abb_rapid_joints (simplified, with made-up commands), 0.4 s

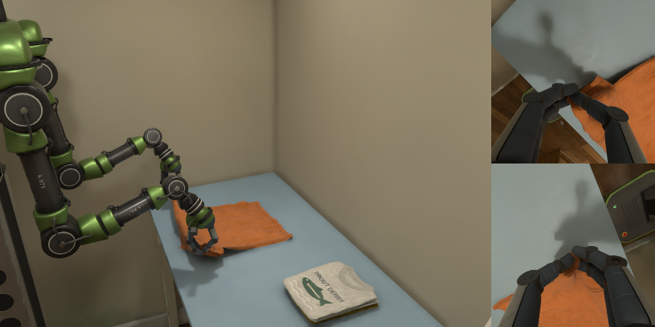R joints -6 -4 111 -20 -72 -149, 496 -214 893, 0 0 -100, -91 42 0, 0, tips 0 -6 142, 12 7 144, -12 7 145. L joints 12 -1 108 31 -81 130, 497 253 892, 1 -1 -100, 77 -64 1, 0, tips 0 4 141, 12 -1 142, -12 -8 145. Torso joints 688. Base. Camera 239 -1366 1693, 31 86 -39, 94 -35 -3
T_ROB_R: MoveAbsJ [-5.9,-3.7,110.6,-20.2,-72.1,-148.9], v10, fine, tool0;
T_ROB_R: g_MoveTo 0.0;
T_ROB_R: Set_thumb [0.0,-5.8,142.0];
T_ROB_R: Set_index [11.5,6.6,144.2];
T_ROB_R: Set_middle [-11.5,7.2,144.5];
T_ROB_L: MoveAbsJ [12.4,-1.3,107.8,31.5,-80.6,129.7], v10, fine, tool0;
T_ROB_L: g_MoveTo 0.0;
T_ROB_L: Set_thumb [0.0,4.0,140.8];
T_ROB_L: Set_index [11.5,-1.1,142.3];
T_ROB_L: Set_middle [-11.5,-8.5,145.1];
Set_torso [687.6];
Set_base [0.0,0.0,0.0];

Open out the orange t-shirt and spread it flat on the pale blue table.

T_ROB_R: MoveAbsJ [-5.7,-4.2,111.7,-20.1,-72.6,-149.3], v20, fine, tool0;
T_ROB_R: Set_thumb [0.0,13.0,131.1];
T_ROB_R: Set_index [11.5,-8.4,136.3];
T_ROB_R: Set_middle [-11.5,-9.2,136.5];
T_ROB_L: MoveAbsJ [12.6,-1.7,108.9,31.5,-81.3,129.9], v20, fine, tool0;
T_ROB_L: Set_thumb [0.0,-11.8,131.1];
T_ROB_L: Set_index [11.5,9.0,136.7];
T_ROB_L: Set_middle [-11.5,10.5,135.9];
Set_base [0.1,0.0,0.0];
